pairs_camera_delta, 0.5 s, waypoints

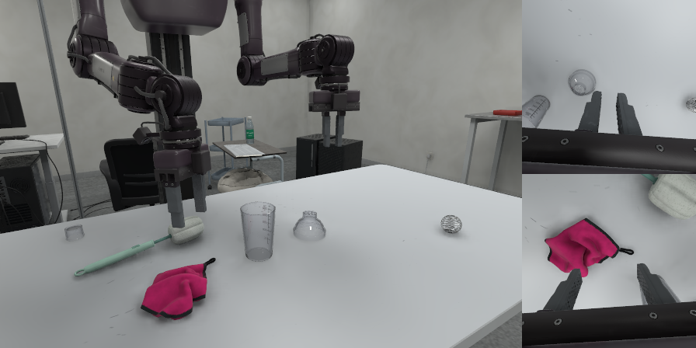R -130 71 554, 6 98 21, 30 -22 93, 70. L 176 -80 739, 2 97 23, 100 -5 9, 19. Base. Camera 336, -2 -96 -27

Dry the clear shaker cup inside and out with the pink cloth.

R: position x=-17 y=+48 z=-56 rotation rx=-2.9 ry=-16.1 rz=-4.5 | L: position x=-98 y=+57 z=-80 rotation rx=-1.8 ry=+13.8 rz=+2.8 grip=-1 | base forward=+0 left=+0 turn_left=+0.0
